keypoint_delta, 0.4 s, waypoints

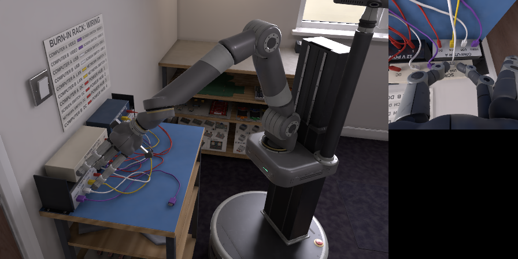R -289 633 818, -71 71 -3, -10 -13 -99, 14, tips 0 -20 176, 30 118 163, 0 18 178, -30 120 161. Base. Camera 756, 1 52 85, 100 -3 0

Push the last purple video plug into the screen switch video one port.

R542456487521517513518519504t500500499i500507495m500501500r500503497 B500500500
